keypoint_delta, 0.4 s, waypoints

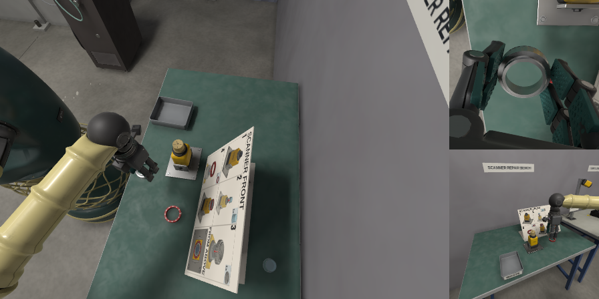R -247 656 257, 1 100 0, 91 -1 -41, 53. Camera 813, 1 89 45, 100 -2 0

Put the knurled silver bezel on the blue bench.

R481579482520499511482500487
